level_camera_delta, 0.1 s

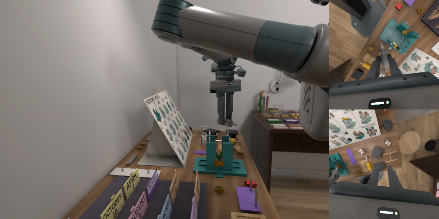R 291 126 1116, 0 100 0, 57 0 82, 28. L 240 203 833, 0 100 1, -86 1 -52, 29. Camera 363, -1 17 98, 100 3 0

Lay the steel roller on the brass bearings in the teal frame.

R500500500 L471480444499554501471
